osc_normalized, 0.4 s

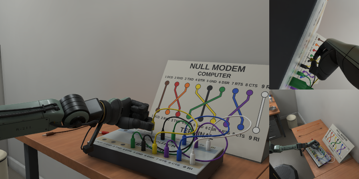R 297 -593 88, -16 -96 -24, 98 -17 3, 0, tips 24 44 128, 25 67 130, 8 54 76, -13 52 67. Base. Camera -465 -399 326, 97 -17 -17, -17 -99 0

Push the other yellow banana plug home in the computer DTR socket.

[-0.010, 0.001, -0.051, -0.107, 0.048, 0.004, 1.00, 0.000, 0.000, 0.000, 0.000, 0.000, 0.000, 0.000, 0.000, 0.000, 0.000, 0.000, 0.000, 0.000, 0.000, 0.000]
